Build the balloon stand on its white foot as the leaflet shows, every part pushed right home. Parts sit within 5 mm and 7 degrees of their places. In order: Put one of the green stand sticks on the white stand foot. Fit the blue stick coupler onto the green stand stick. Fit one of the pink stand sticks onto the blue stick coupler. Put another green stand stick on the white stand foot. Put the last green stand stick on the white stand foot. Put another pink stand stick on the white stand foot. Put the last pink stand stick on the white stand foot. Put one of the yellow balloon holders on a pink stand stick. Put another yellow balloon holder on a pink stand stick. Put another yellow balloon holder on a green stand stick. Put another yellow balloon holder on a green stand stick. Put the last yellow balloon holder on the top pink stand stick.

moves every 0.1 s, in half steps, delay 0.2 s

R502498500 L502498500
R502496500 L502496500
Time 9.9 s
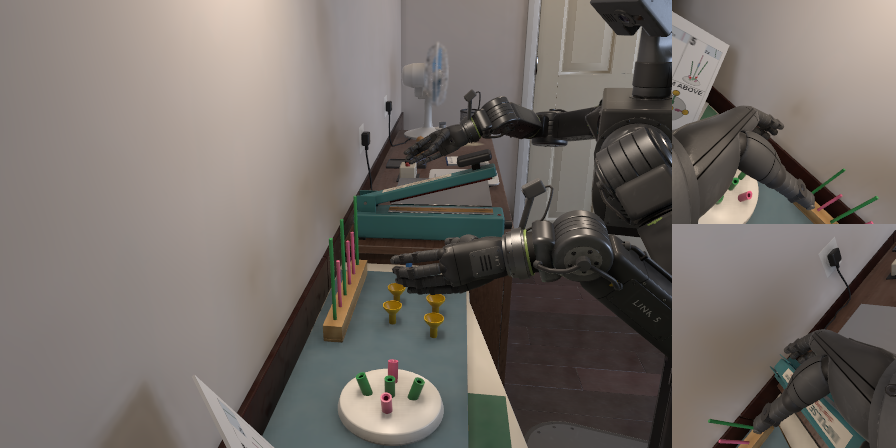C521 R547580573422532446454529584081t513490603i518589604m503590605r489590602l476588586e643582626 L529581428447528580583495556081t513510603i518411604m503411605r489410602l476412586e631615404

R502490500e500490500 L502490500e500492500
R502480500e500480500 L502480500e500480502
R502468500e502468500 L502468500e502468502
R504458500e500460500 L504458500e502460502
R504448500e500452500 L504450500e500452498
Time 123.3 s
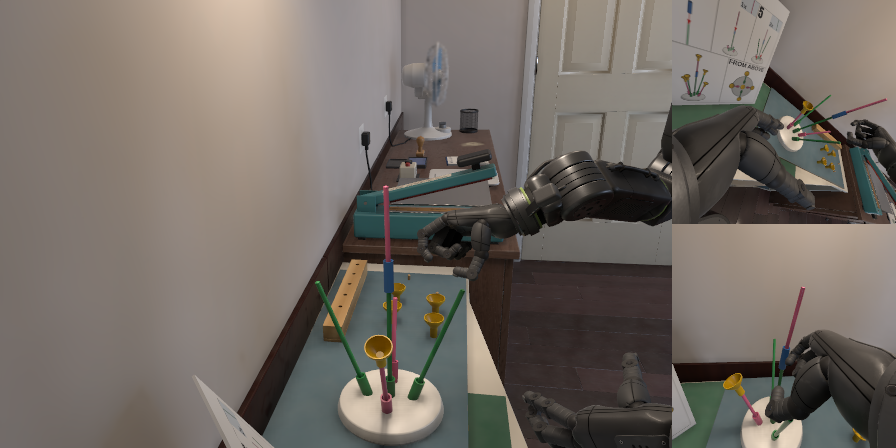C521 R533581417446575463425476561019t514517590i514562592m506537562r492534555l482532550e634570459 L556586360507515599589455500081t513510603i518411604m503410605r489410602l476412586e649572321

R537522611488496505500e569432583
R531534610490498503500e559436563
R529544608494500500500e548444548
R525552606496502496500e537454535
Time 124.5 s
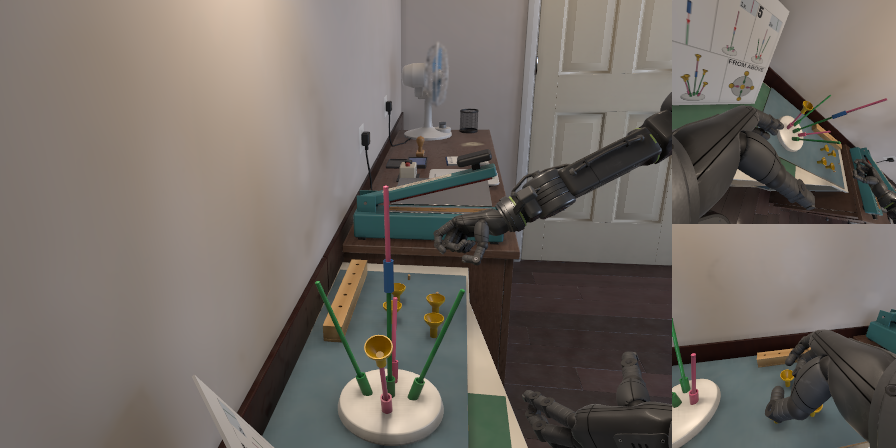C521 R547606474448571452424488564019t514517590i514562592m506537562r492534555l482532550e655547489 L556586361507515599589455500081t513510603i518411604m503410605r489410602l476412586e649572321

R506588570503512482500
R503586560504512482500
R502580552504512482500
R501564538505508486500
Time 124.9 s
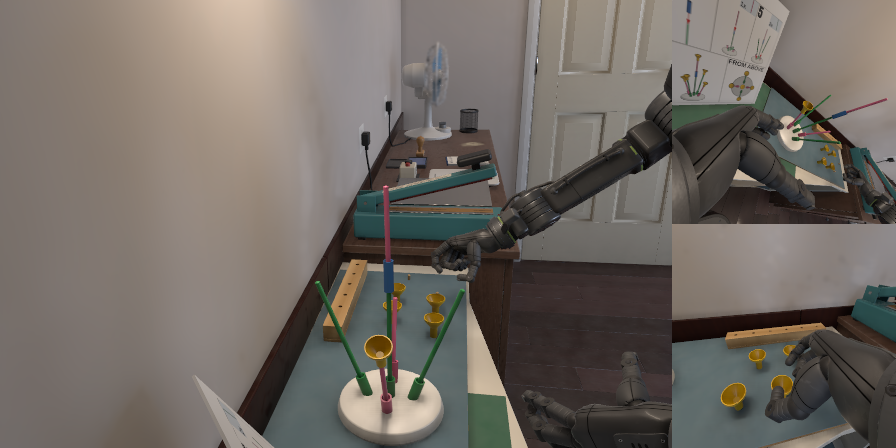C521 R548624489453577456428496569019t514517590i514562592m506537562r492534555l482532550e647550489 L556586361507515599589455500081t513510603i518411604m503410605r489410602l476412586e649572321

R502546524503506490500
R503526512503504494500
R502510504
hold
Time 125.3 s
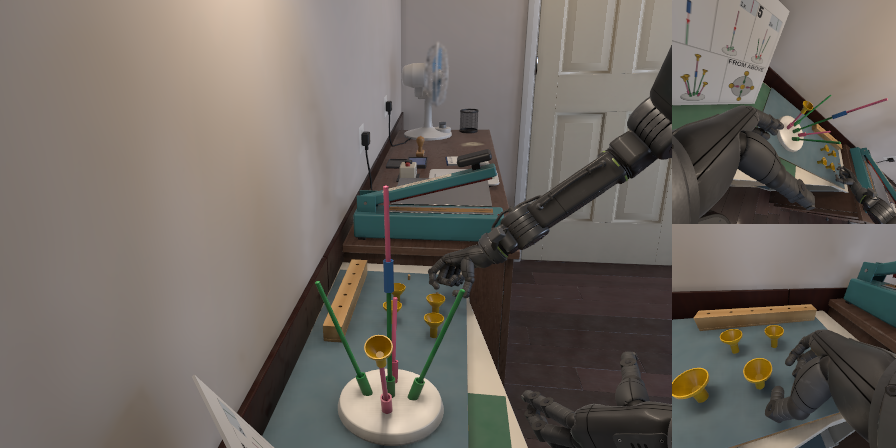C521 R549634494457580459431499572019t514517590i514562592m506537562r492534555l482532550e641553488 L556586361507515599589455500081t513510603i518411604m503410605r489410602l476412586e649572321

hold
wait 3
R502498496
hold
hold
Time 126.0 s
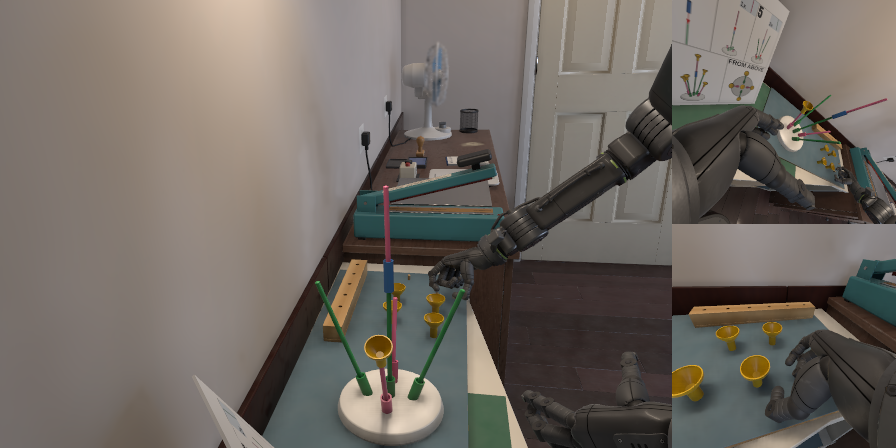C521 R549635494457581460431499572019t514517590i514562592m506537562r492534555l482532550e641553488 L556586361507515599589455500081t513510603i518411604m503410605r489410602l476412586e649572321

hold
R489508489
R478516480498500500500
R474522474
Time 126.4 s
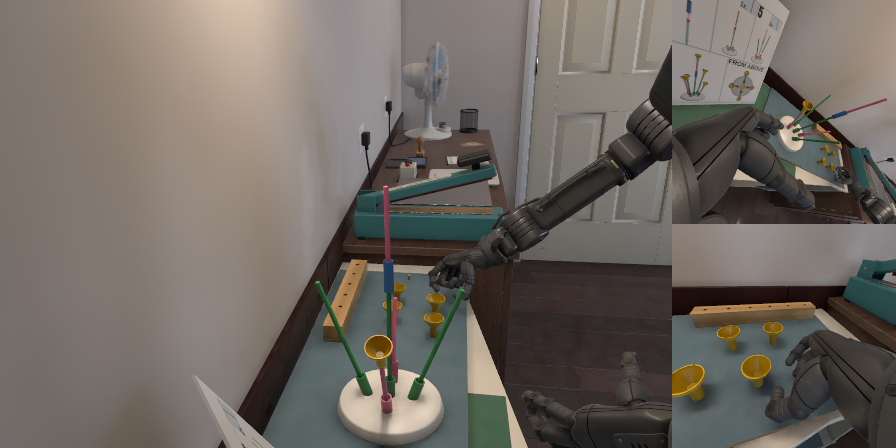C521 R548635494457581460431499572019t514517590i514562592m506537562r492534555l482532550e640553488 L556586361507515599589455500081t513510603i518411604m503410605r489410602l476412586e649572321

R476520474
R480518478
R484514481
R493508489
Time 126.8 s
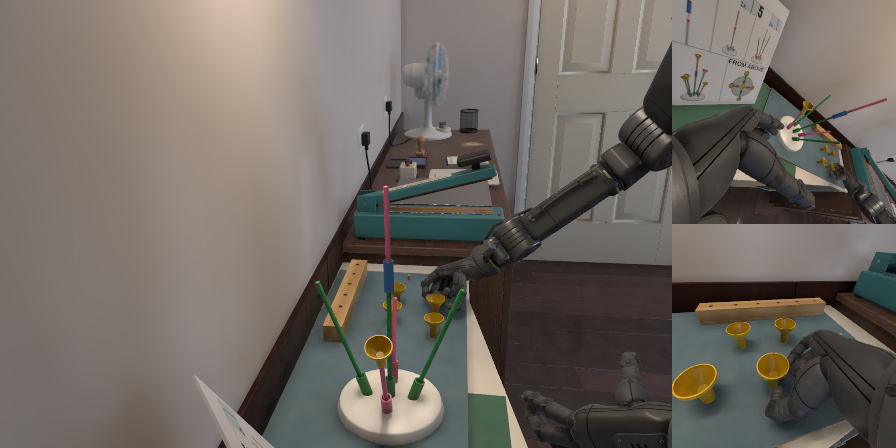C521 R543639489457581459431500572019t514517590i514562592m506537562r492534555l482532550e635557484 L556586361507515599589455500081t513510603i518411604m503410605r489410602l476412586e649572321

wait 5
R502498500
hold
hold
R502500500t501505500i501495500
hold
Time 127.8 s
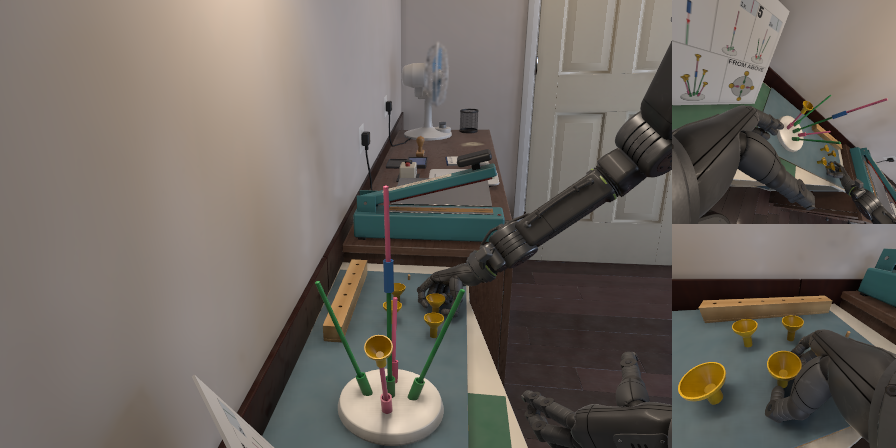C521 R542640488457581459431500572019t514517590i514562592m506537562r492534555l482532550e634558483 L556586361507515599589455500081t513510603i518411604m503410605r489410602l476412586e649572321

R502498500i501495500
Ri500495500
Rt500501500i500495500
Rt500501500i500495500
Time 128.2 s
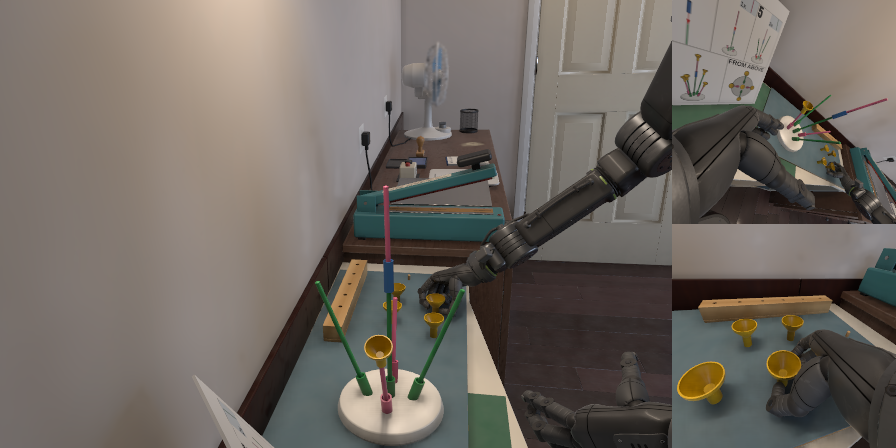C521 R542640488457581459431500572012t514522590i515557592m506537562r492534555l482532550e634558483 L556586361507515599589455500081t513510603i518411604m503410605r489410602l476412586e649572321

Rt500503500i501495500
Rt500504500i501495500
Rt500504500i501495500
Rt500503500i500495500
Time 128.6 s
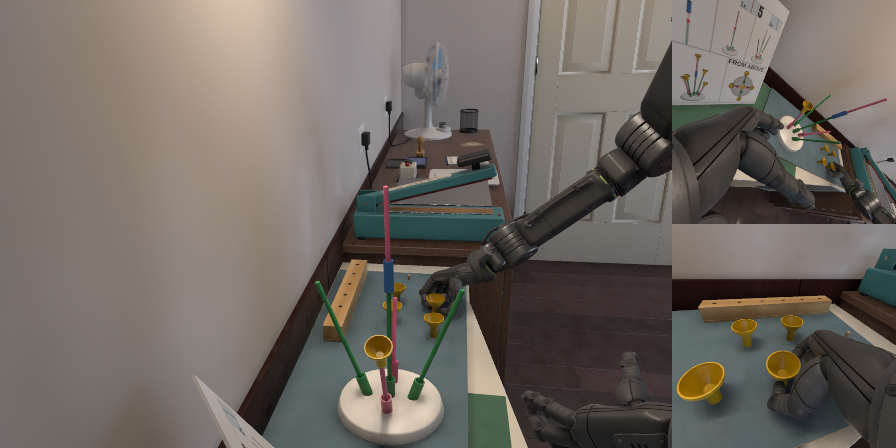C521 R542640488457581459431500572007t515524590i515550592m506537562r492534555l482532550e634558483 L556586361507515599589455500081t513510603i518411604m503410605r489410602l476412586e649572321

Rt500500499i500499499
Rt500502498i500497497m500500499r500500498l500501499
R502500500t501503498i501497497m500500497l500500498
Rt501505498i501496498r500500497
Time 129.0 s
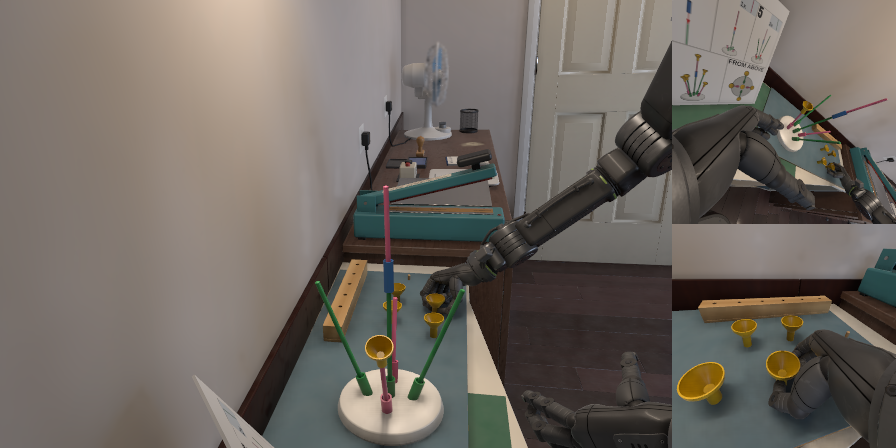C521 R542640488457581459431500572005t514525591i515548592m506537562r492534555l482532550e634558483 L556586361507515599589455500081t513510603i518411604m503410605r489410602l476412586e649572321

Rm500500497l501500498
Rt500504499m500500497r500500498l501500498
Rr500500498
Rm500500497r500500498l500500498
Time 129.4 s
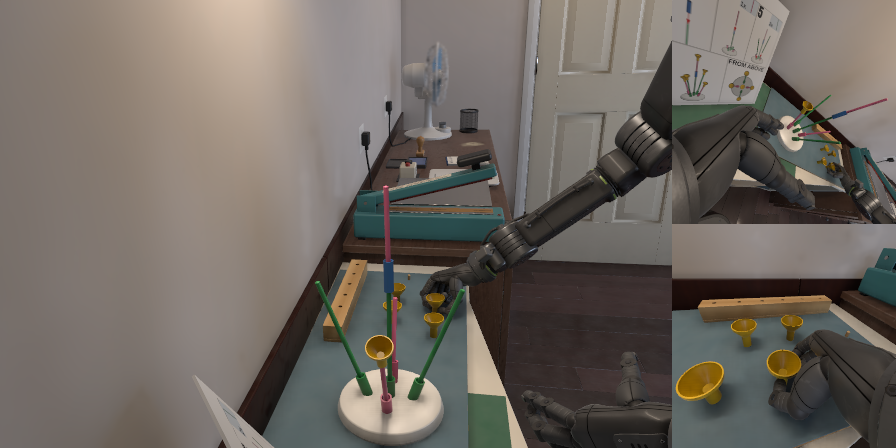C521 R542640488457581459431500572004t515526590i516548591m506537558r492534552l483533547e634558483 L556586361507515599589455500081t513510603i518411604m503410605r489410602l476412586e649572321

hold
Rm500500498r500500498
hold
hold
Rr499501499l500501499
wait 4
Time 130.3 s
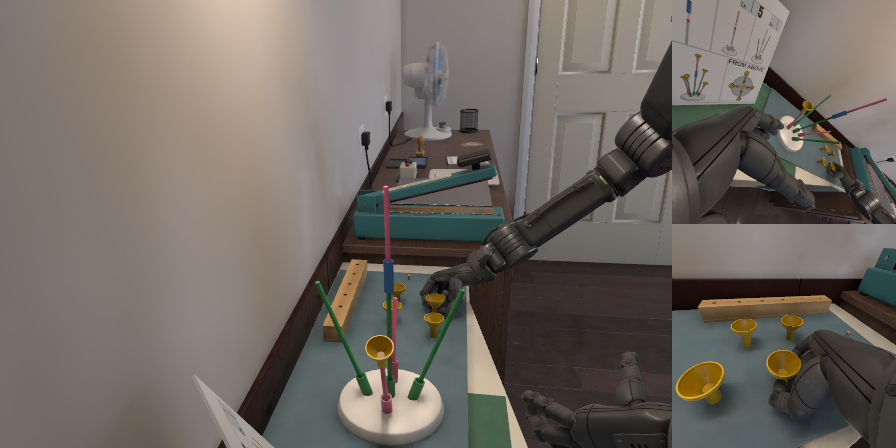C521 R542640488457581459431500572004t515526590i516548591m506537554r491535549l482534544e634558483 L556586361507515599589455500081t513510603i518411604m503410605r489410602l476412586e649572321

hold
R502488500
R502470500
R502456498
R502454498
R502464498500500500500
R502480498
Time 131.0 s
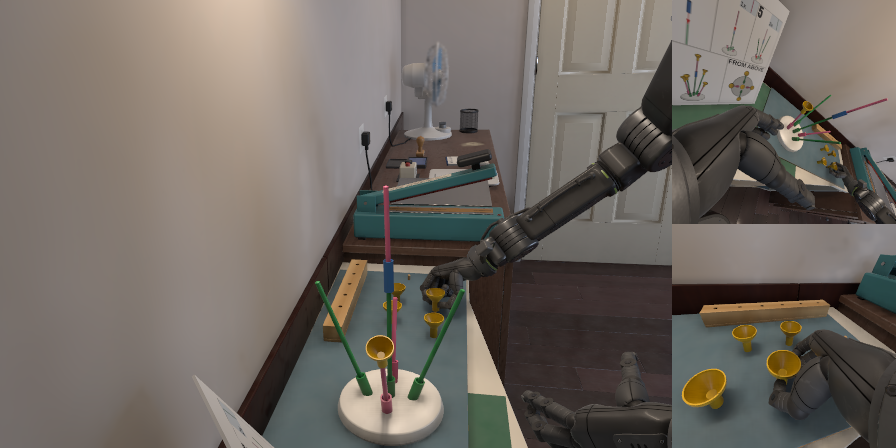C521 R542636489457581459431500572004t515526590i516548591m506537554r491535549l482534544e636556486 L556586361507515599589455500081t513510603i518411604m503410605r489410602l476412586e649572321

hold
hold
hold
R493486487496496502500
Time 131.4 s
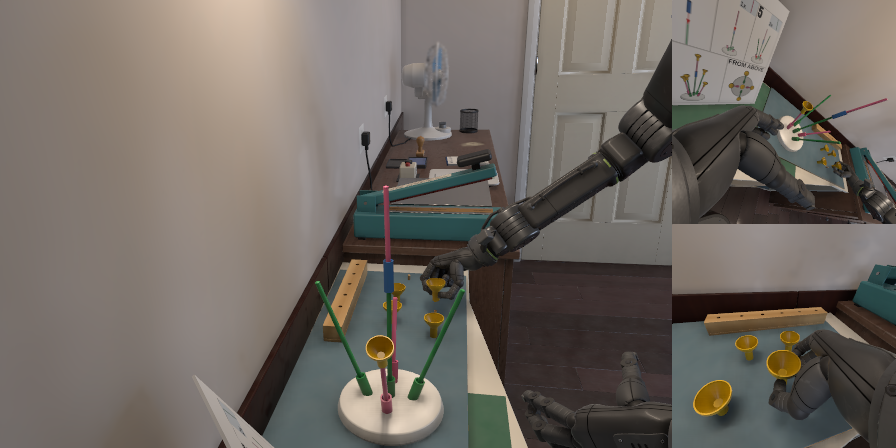C521 R542632488457581459431500573004t515526590i516548591m506537554r491535549l482534544e638553488 L556586361507515599589455500081t513510603i518411604m503410605r489410602l476412586e649572321

R481474469492492505500
R468456450488488505500e478478528
R459444435485486507500e472474530
R456434425483484507500e468472531
R457430419483484509500e468474527
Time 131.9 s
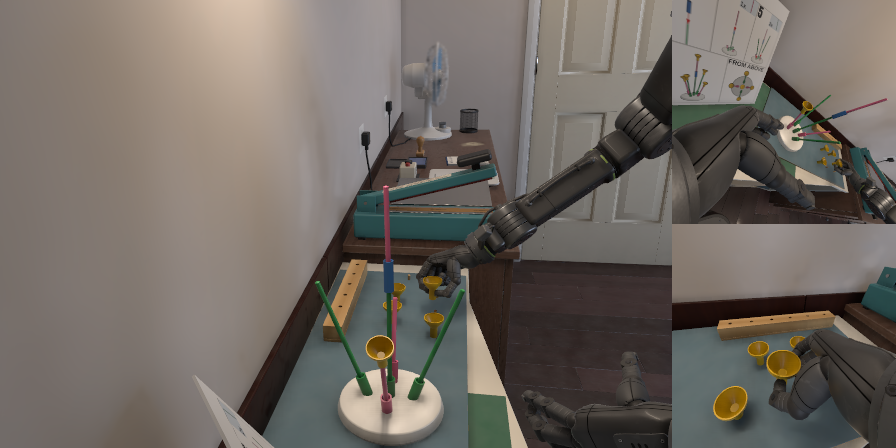C521 R539628484457578455428501570004t515526590i516548591m506537554r491535549l482534544e636552491 L556586361507515599589455500081t513510603i518411604m503410605r489410602l476412586e649572321

R459428415485482509500e466476523
R461426413485482509500
R461428413487482507500
R461428413487480507500
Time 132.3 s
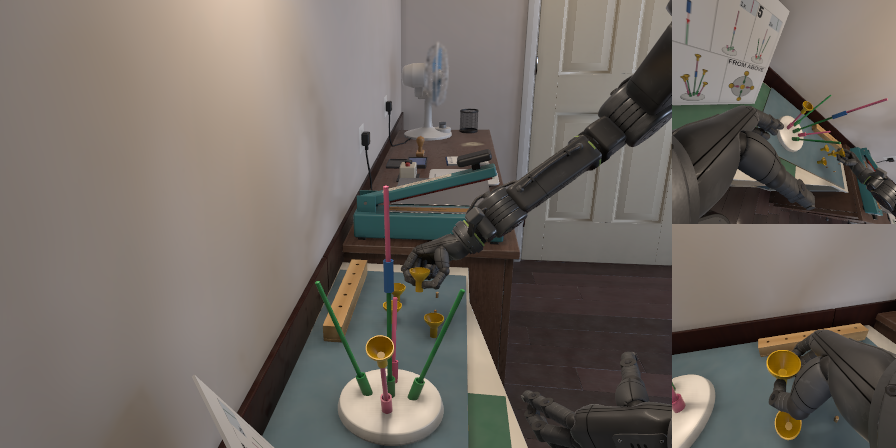C521 R531616469459571443422504562004t515526590i516548591m506537554r491535549l482534544e630547495 L556586361507515599589455500081t513510603i518411604m503410605r489410602l476412586e649572321

R463432411487478507500
R465440415485476507500
R470460432487478507500
R478482452489480507500
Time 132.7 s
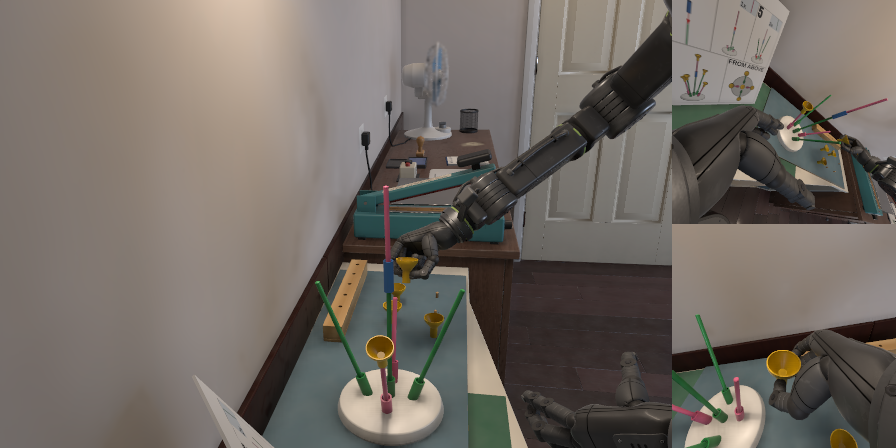C521 R523603453463564433415505552004t515526590i516548591m506537554r491535549l482534544e622544498 L556586361507515599589455500081t513510603i518411604m503410605r489410602l476412586e649572321

R487506469494486504500
R494520480
R499518490
hold
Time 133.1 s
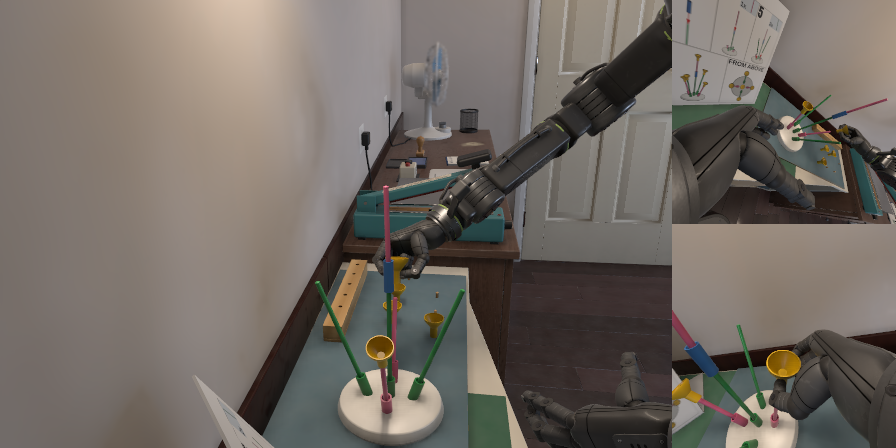C521 R519599443469558424409505541004t515526590i516548591m506537554r491535549l482534544e615543497 L556586361507515599589455500081t513510603i518411604m503410605r489410602l476412586e649572321

R502500498
hold
hold
hold
R502504498500500502500
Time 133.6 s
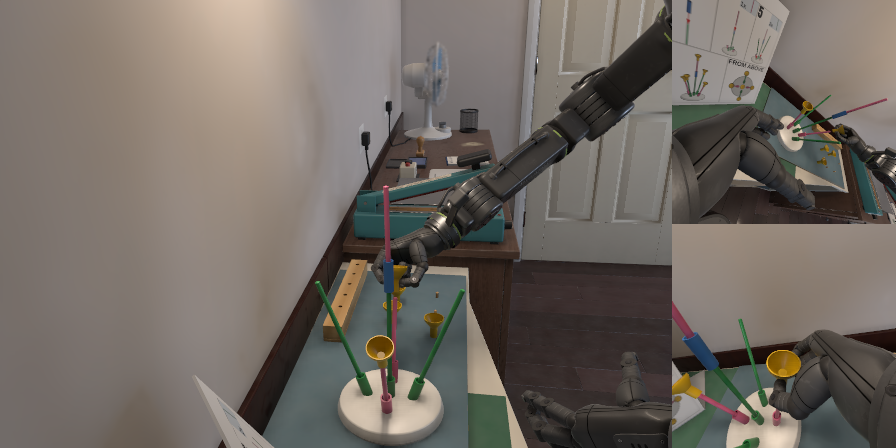C521 R518601442470558424408505540004t515526590i516548591m506537554r491535549l482534544e614545496 L556586361507515599589455500081t513510603i518411604m503410605r489410602l476412586e649572321

R502508496
R501512494500502502500
R501512494
R501516492
R501518490
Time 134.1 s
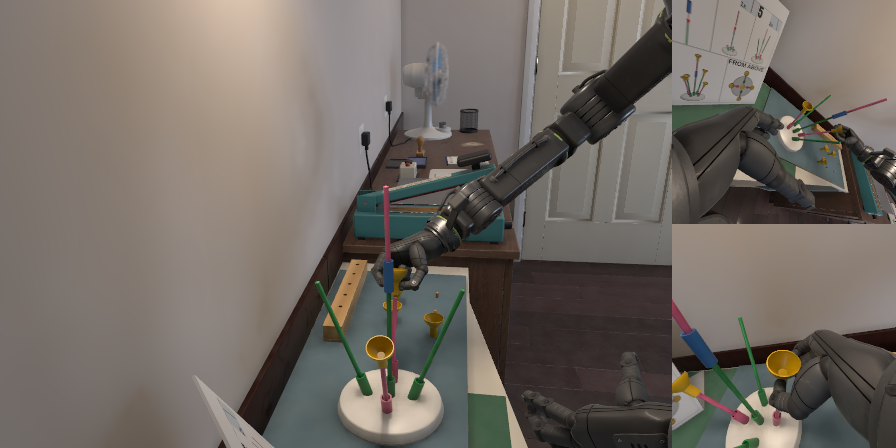C521 R518603441469557424409504540004t515526590i516548591m506537554r491535549l482534544e614547494 L556586361507515599589455500081t513510603i518411604m503410605r489410602l476412586e649572321

R499520488504500500500
R499518486506500500500
R499512490
R501504494
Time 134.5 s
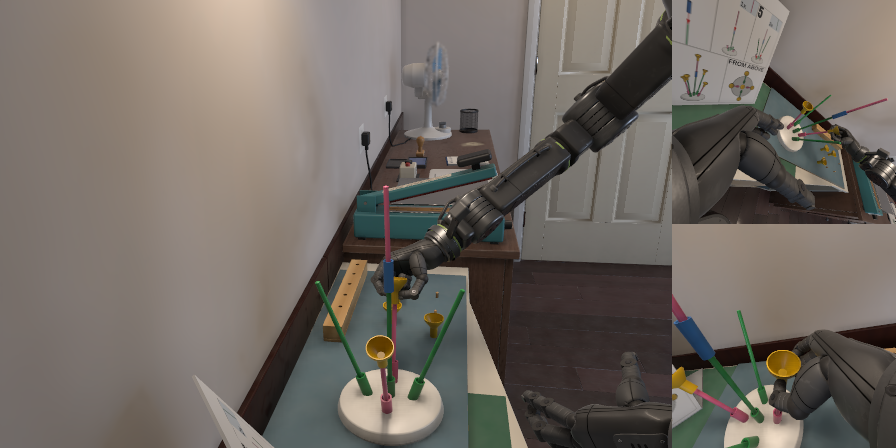C521 R518606440469558425409504541004t515526590i516548591m506537554r491535549l482534544e614549492 L556586361507515599589455500081t513510603i518411604m503410605r489410602l476412586e649572321

hold
hold
hold
Ri500497499r500501499l500501500
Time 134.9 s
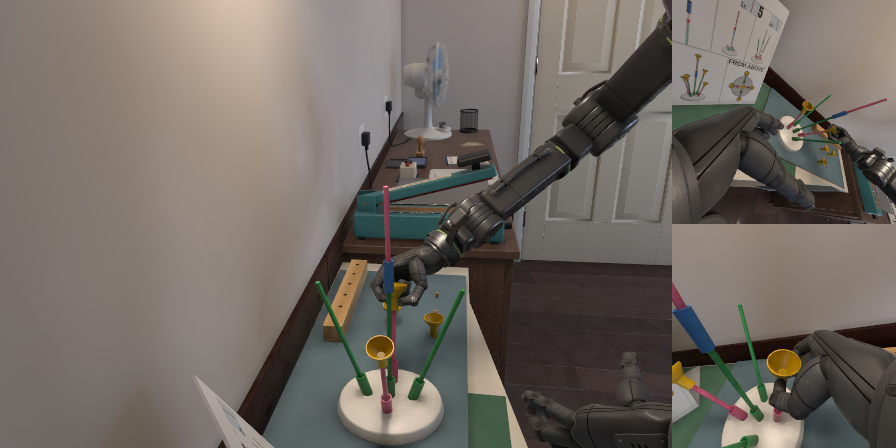C521 R518608438469559426409503541003t515526590i516548591m506537554r491535549l482534544e614550491 L556586361507515599589455500081t513510603i518411604m503410605r489410602l476412586e649572321

Rt500501500i500499500r500501500l500501500
Rt500499500i500501500r500499500l500499500
Rt500498500r500499500l500499500
Rt500498500i500502500
Rt500497500i500503500
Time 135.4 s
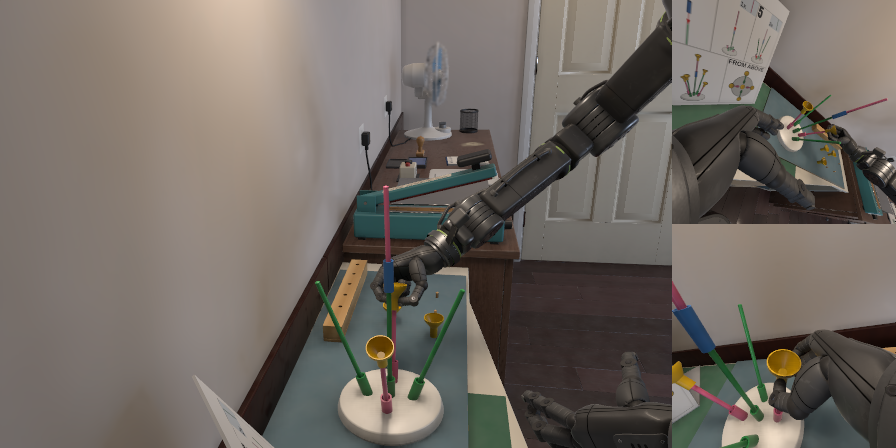C521 R518608438469559426409503541005t515525590i516548592m506537554r491535549l482534544e614550491 L556586361507515599589455500081t513510603i518411604m503410605r489410602l476412586e649572321

Rt499495500i499508500m500500501r500500501l501500501
Rt499491500i499512500m500500504r500499502
Rt499494500i498510500m500500505r500500505l501499504
Rt500497500m499500505r500500504
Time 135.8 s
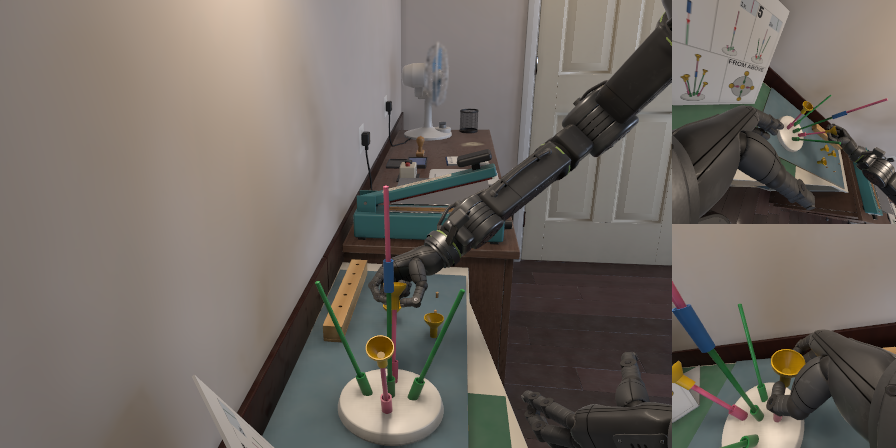C521 R518608438469559426409503541014t514519590i515556592m506537556r491534549l482534545e614550491 L556586361507515599589455500081t513510603i518411604m503410605r489410602l476412586e649572321

R502498502m499500504r500500503
R510492519t500501500r500500502l500500502
R519486539m500500502r500500502
R527486558500502498500
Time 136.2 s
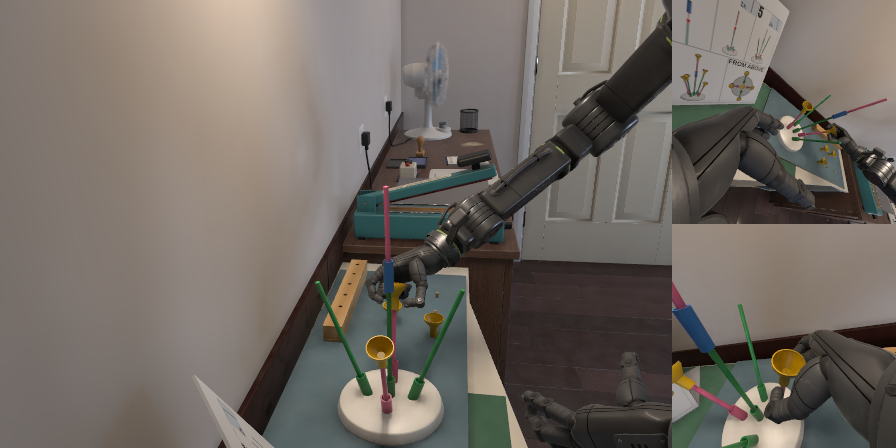C521 R518608439469559426409503541020t514516590i514562592m505537561r492534553l482533548e614550491 L556586361507515599589455500081t513510603i518411604m503410605r489410602l476412586e649572321

R532488574500508498500l500500501
R535490589502516498500
R535492604504524496500
R531492614507528493500
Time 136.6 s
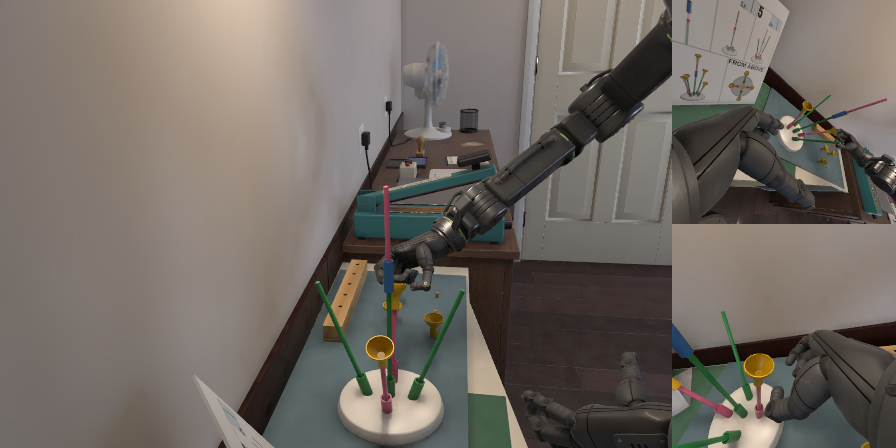C521 R522605450467560427410504543020t514517590i514562592m505537562r492534555l482533550e618545496 L556586361507515599589455500081t513510603i518411604m503410605r489410602l476412586e649572321

R528494620509530491500
R522502623513530491500
R520516619515530491500e523484510
R515538613515530491500
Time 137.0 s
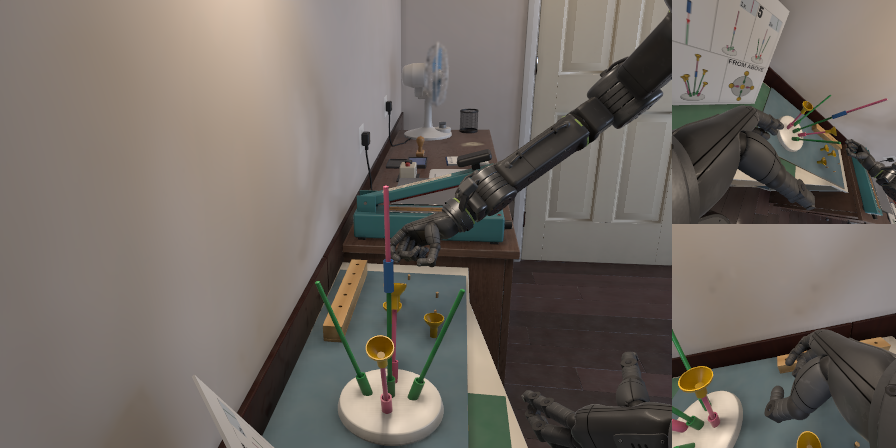C521 R528605474458565437420506560020t514517590i514562592m505537562r492534555l482533550e629539501 L556586361507515599589455500081t513510603i518411604m503410605r489410602l476412586e649572321

R513556605517528489500
R512578593517526489500
R511590579517522491500
R509594565517518491500
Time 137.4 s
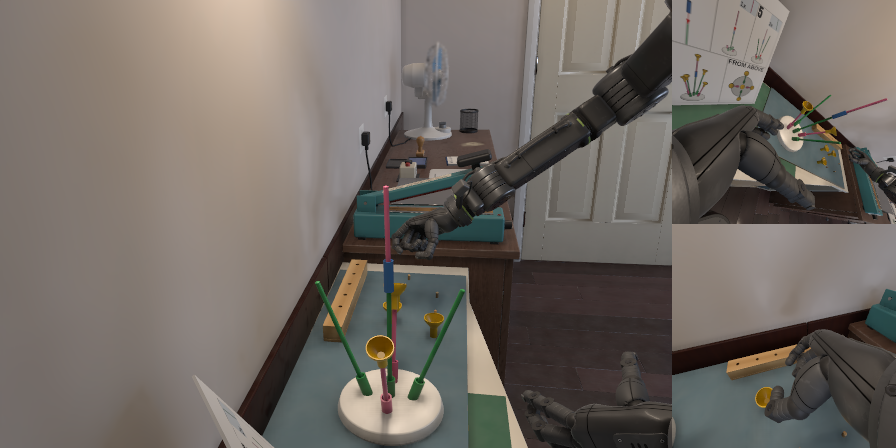C521 R530612492453573450430505572020t514517590i514562592m505537562r492534555l482533550e630539501 L556586361507515599589455500081t513510603i518411604m503410605r489410602l476412586e649572321

R508590551515516493500
R507572534511512493500
R506554520508508495500
R503530510
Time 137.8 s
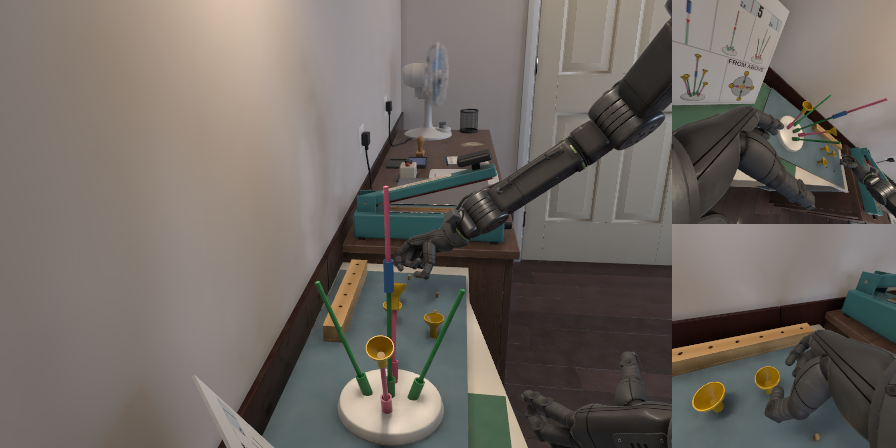C521 R531629505452579462439501579020t514517590i514562592m505537562r492534555l482533550e626549494 L556586361507515599589455500081t513510603i518411604m503410605r489410602l476412586e649572321

R502514504
R502502500502502500500
hold
hold
